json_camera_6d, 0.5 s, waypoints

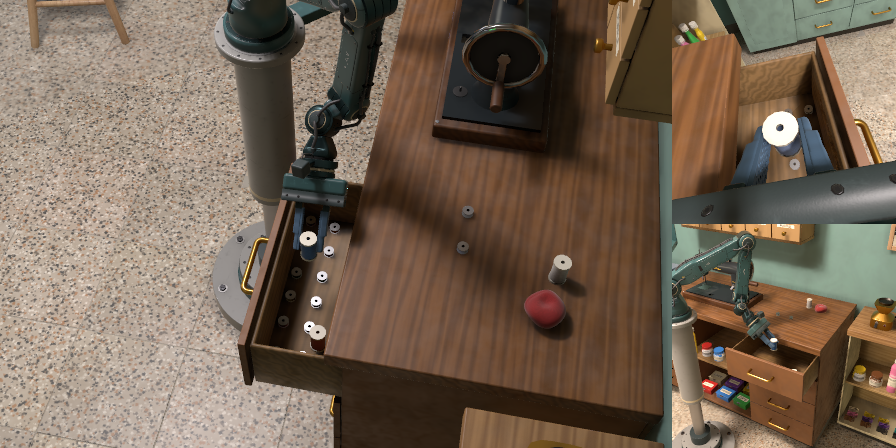R -49 36 1576, -12 99 6, -99 -13 9, 30. Camera 2087, 0 -59 -81
{"arm": {"position": [-0.049, 0.036, 1.576], "rotation": [-0.099, 0.048, -0.994, -0.988, -0.127, 0.092], "gripper": 0.030}}

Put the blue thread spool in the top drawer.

{"arm": {"position": [-0.040, 0.123, 1.663], "rotation": [-0.046, 0.050, -0.998, -0.997, -0.063, 0.043], "gripper": 0.000}}
